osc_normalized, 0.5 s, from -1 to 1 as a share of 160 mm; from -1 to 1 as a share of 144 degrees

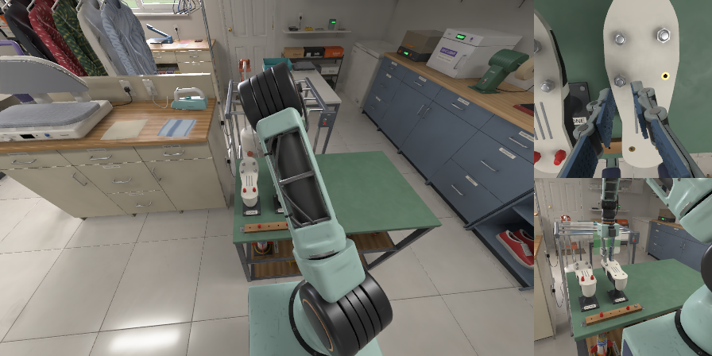R 607 26 203, 0 0 -100, 18 -98 0, 24. Base. Camera -1 128 782, 67 -6 -74, -9 -100 0

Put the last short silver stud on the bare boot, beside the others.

[-0.607, -0.206, 0.053, 0.001, 0.000, 0.385, 0.66, 0.000, 0.000, 0.000]
